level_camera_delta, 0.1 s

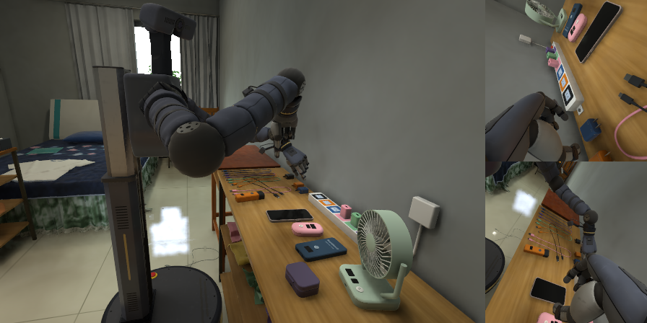R 110 171 720, 1 100 -1, 9 0 100, 23, tips 15 21 124, 15 73 126, 6 43 74, -9 40 66, -21 39 59. L 273 359 1038, 46 87 16, -34 0 94, 27, tips 16 -17 124, 15 -76 126, 6 -43 74, -10 -41 65, -22 -39 59. Base. Camera 442, 1 28 96, 100 -3 0

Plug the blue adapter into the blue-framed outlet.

R498499500501500501501t500500500i500500500m500500500r500500500l500501500 L509519495501501499501t500500500i501500500m500500500r500500500l500500500 B500500500
